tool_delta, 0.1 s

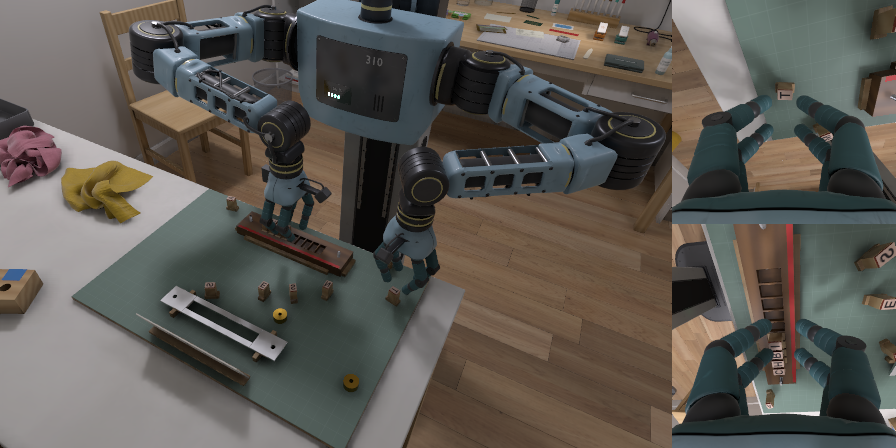R -72 584 647, 0 100 0, -52 0 -85, 24, tips 19 -20 131, 19 20 131, -19 20 131, -19 -20 131. L 143 595 533, 0 100 0, -77 0 64, 24, tips 19 20 131, 19 -20 131, -19 -20 131, -19 20 131. Base. Camera 659, 2 66 75, 100 -4 0

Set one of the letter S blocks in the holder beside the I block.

R487564490498510537499t500500500i500500500m500500500r500500499 L500500500500500500499t500500500i500500500m500500500r500500500 B500500500
